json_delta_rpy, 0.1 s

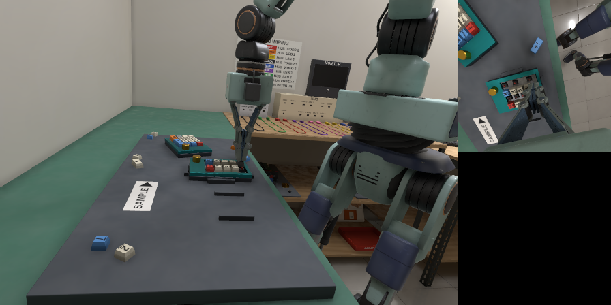R 392 -119 73, 0 1 -100, -92 39 0, 0. Camera 748 374 253, -52 -80 -29, -85 52 10

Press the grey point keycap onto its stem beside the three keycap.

{"arm": {"position": {"x": 0.0, "y": 0.1, "z": -3.5}}}
